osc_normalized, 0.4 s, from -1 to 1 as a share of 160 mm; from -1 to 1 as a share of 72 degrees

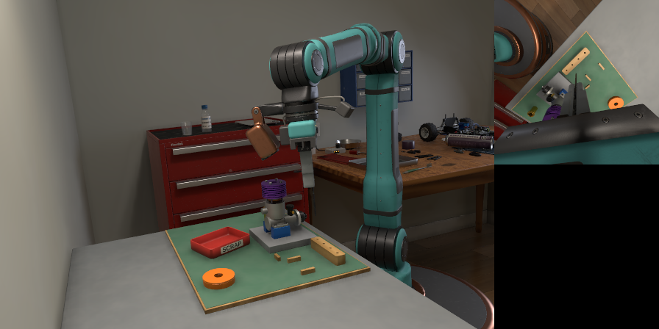R 462 340 165, -4 5 -100, 47 88 3, 2. Camera 803 1072 372, -28 -94 -20, -95 30 -8

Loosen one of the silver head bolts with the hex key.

[0.051, -0.249, 0.198, -0.020, 0.000, -0.611, 1.00]
